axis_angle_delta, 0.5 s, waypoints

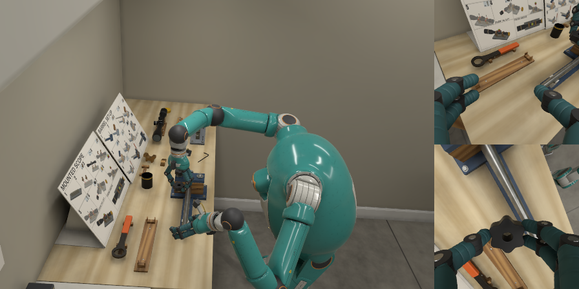R 494 45 163, -4 -1 -100, -91 42 3, 38, tips 0 -28 145, 12 27 146, -12 27 146. L 447 325 199, 67 -47 -58, -58 -82 0, 72, tips 0 45 145, 12 -44 147, -12 -44 146. Base. Camera 360 1462 1186, 0 -87 -50, -100 -4 7

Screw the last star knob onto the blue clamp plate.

right position: -0.1 0.0 0.0; rotation: -0.70 -0.60 0.38 0.1; gripper: 2.4; thumb: 0.0 2.4 -0.8; index: 0.0 -1.8 -0.6; middle: 0.0 -1.8 -0.5
left position: -0.1 0.1 0.1; rotation: 0.94 -0.26 0.23 0.4; gripper: 7.2; thumb: 0.0 0.1 0.0; index: 0.0 0.0 0.0; middle: 0.0 0.0 0.0
base: -4.9 -3.6 -12.4
